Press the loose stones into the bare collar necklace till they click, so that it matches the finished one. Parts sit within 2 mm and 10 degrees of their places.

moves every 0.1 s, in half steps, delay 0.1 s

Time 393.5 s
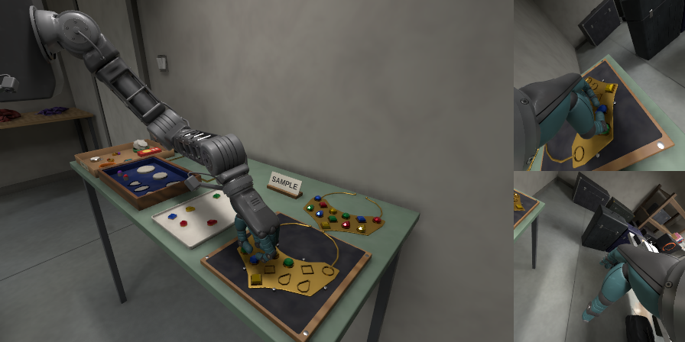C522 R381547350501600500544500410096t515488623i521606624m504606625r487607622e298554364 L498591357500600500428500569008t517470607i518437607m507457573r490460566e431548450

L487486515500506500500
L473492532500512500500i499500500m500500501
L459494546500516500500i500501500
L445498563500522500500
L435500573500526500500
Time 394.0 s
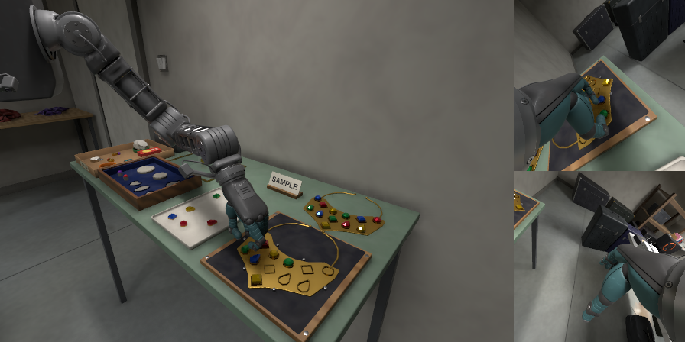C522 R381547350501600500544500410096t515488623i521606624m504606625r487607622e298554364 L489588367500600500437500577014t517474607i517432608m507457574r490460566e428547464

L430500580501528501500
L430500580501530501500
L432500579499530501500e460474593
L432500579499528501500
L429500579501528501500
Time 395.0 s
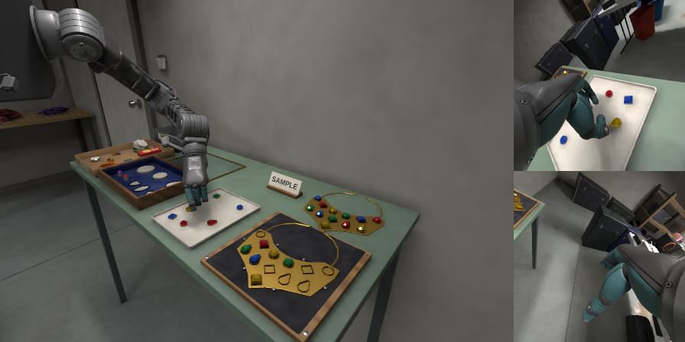C522 R381547350501600500544500410096t515488623i521606624m504606625r487607622e298554364 L455590406500600500480500598014t517474607i517433608m507457574r490460566e408531506

L480514523501508501500
L490510510501504501500
L496506504
hold
hold
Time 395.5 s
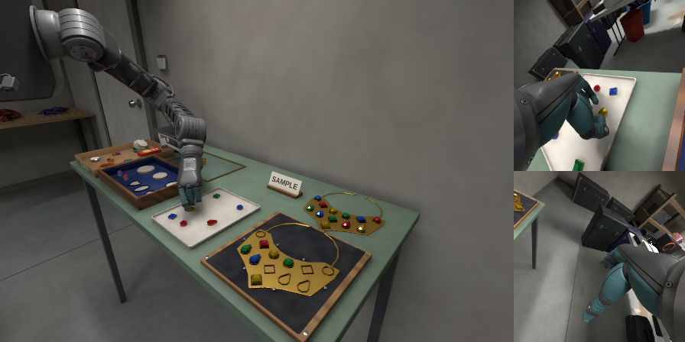C522 R381547350501600500544500410096t515488623i521606624m504606625r487607622e298554364 L451593411500600500486500599014t517474607i517433608m507457574r490460566e404527510

hold
hold
L501512499500502500500t500495500i500505500
L501522499
L500518497i500505500
L499510499t500498500i501505500
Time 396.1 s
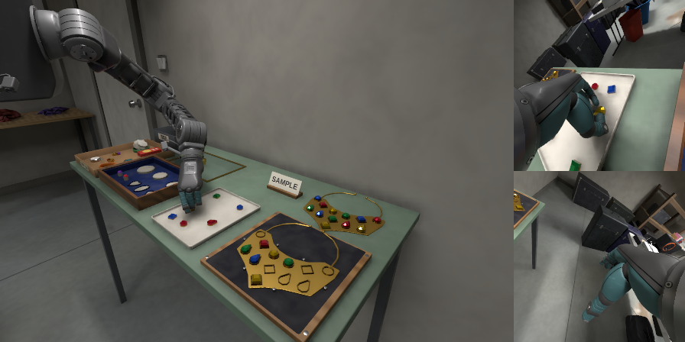C522 R381547350501600500544500410096t515488623i521606624m504606625r487607622e298554364 L451596410500600500487500599008t517470607i518437608m507457574r490460566e405528510

Lt500499500i501505500
Lt500502500i501505500
Lt500502499i500501499
Lt500498498i500502498m500500499r500500499
Lt501495498m500500497r500500497
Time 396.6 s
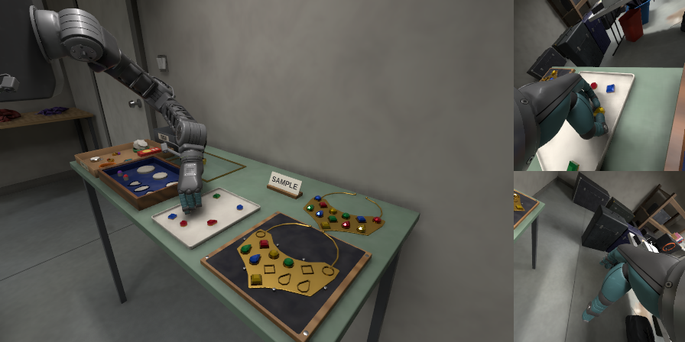C522 R381547350501600500544500410096t515488623i521606624m504606625r487607622e298554364 L451596410500600500487500599007t517471606i519441608m507457574r490460566e405528509

L501498499i501503499
L507480493i501505498m500500497r500500497
L517462483500496500500t500496499i501507498m500500497r500500497
L531462469499492499500t500495498i501508497m500500497
L544474454500488500500m500500497r500500497
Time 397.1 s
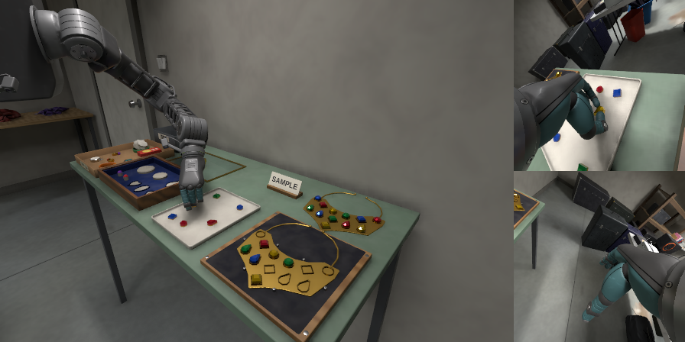C522 R381547350501600500544500410096t515488623i521606624m504606625r487607622e298554364 L454591408500600500485500599005t518468607i518441608m507457570r490460562e407528509

L560486435500482500500
L573492423500478500500t499494496m500500497r500499497
L575496420500478500500
L578498420499478499500t500494496m500500497r500499498
L577500421499478499500
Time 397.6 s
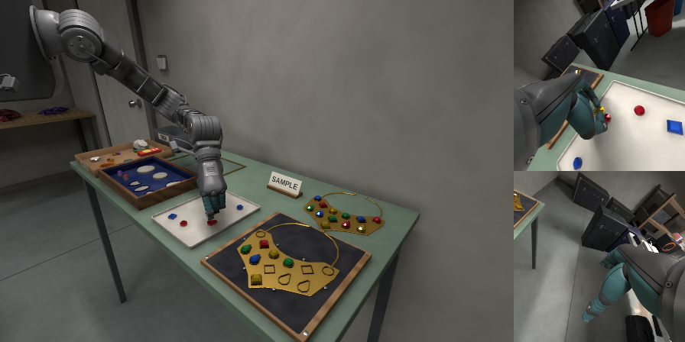C522 R381547350501600500544500410096t515488623i521606624m504606625r487607622e298554364 L471588389500600500468500595004t517468607i518441609m507457566r490459558e421536494

L575500420501478499500i501508495m500499498r500499498e543526410
L577500418501478499500
L577500418499478499500
L577500421499478499500
L575500420499478499500
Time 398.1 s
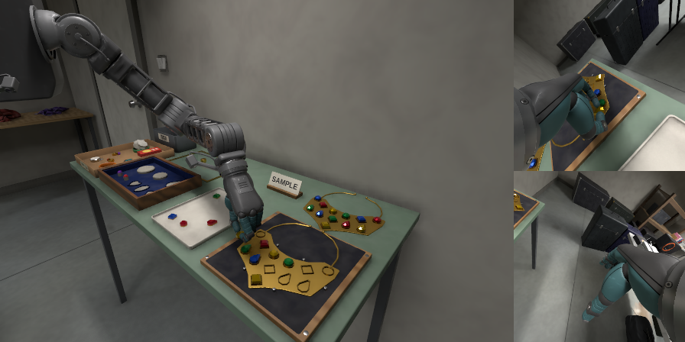C522 R381547350501600500544500410096t515488623i521606624m504606625r487607622e298554364 L492588367499600500449500586005t518468607i518441608m507456564r490458556e433542469

L577498418499478499500
L575500420500478497500
L571502424500478497500
L564504431499480499500
L550504445499486499500
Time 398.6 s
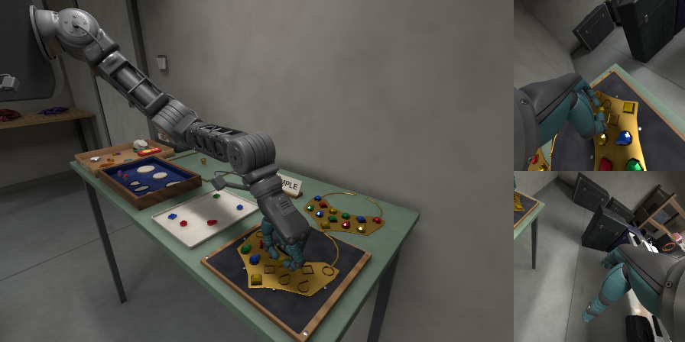C522 R381547350501600500544500410096t515488623i521606624m504606625r487607622e298554364 L512588346499600500432500573005t518468607i518441608m507456564r490458556e440539438

L537504461500490497500
L521506476500494497500
L510504487500496500500
L503502497500498500500
L501500499
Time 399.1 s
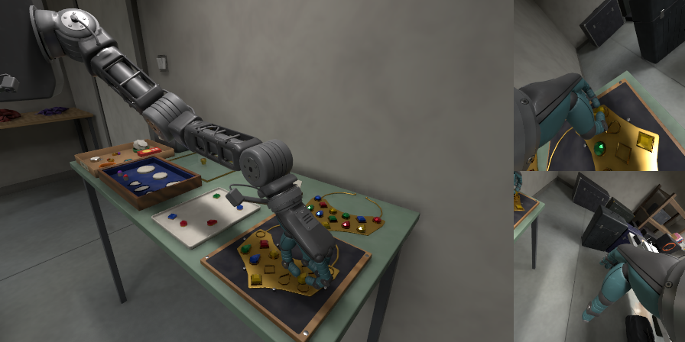C522 R381547350501600500544500410096t515488623i521606624m504606625r487607622e298554364 L520589338500600500427499568005t518468607i518441608m507456564r490458556e442532422

hold
hold
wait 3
L500506500500502500500
L503512500
L501514499t499494497m500499499r500499500
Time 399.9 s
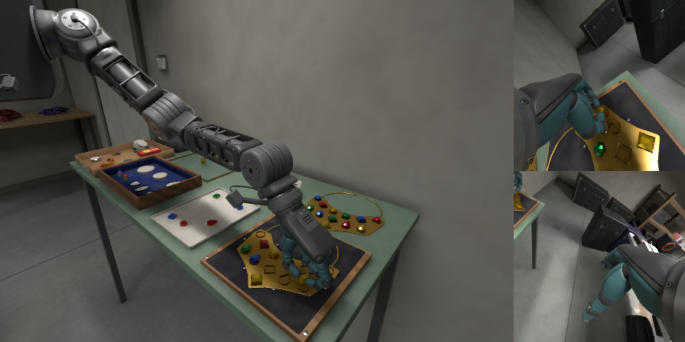C522 R381547350501600500544500410096t515488623i521606624m504606625r487607622e298554364 L520590338500600500428500569005t518468607i518441608m507456564r490458556e442532422

L500512500
L499512501
L497512503
hold
hold
